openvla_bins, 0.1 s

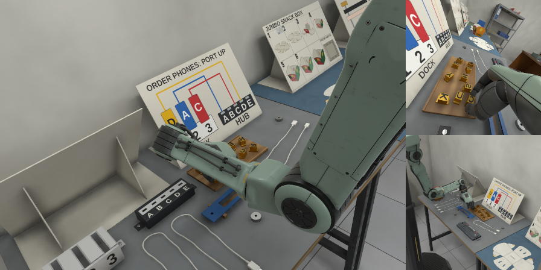R 44 116 938, 8 69 72, 88 -38 27, 11, tips 19 35 149, 21 77 150, 8 53 90, -13 48 80. Base. Camera 660, -14 -82 -56

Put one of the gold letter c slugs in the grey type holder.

128 128 128 128 128 128 12 128 130 128 128 125 128 128 128 128 128 128 128 128 128 128
